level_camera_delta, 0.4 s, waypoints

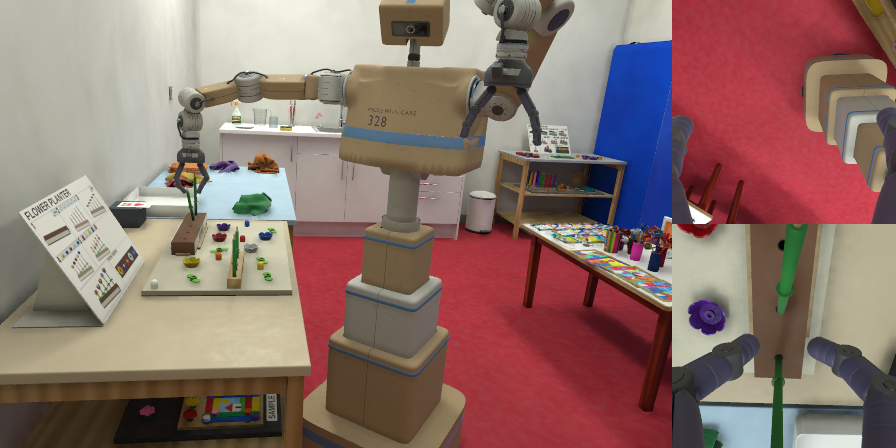R -484 390 1729, -1 100 1, -99 -1 -14, 33, tips 0 -25 146, 0 24 146. L 343 87 1051, 0 100 0, -85 0 53, 126, tips 0 75 146, 0 -74 147. Base. Camera 562, 1 27 96, 100 -5 0

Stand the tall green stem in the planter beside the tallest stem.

R504526457532507502501t500500500i500500500 L500500499500500500500 B500500500
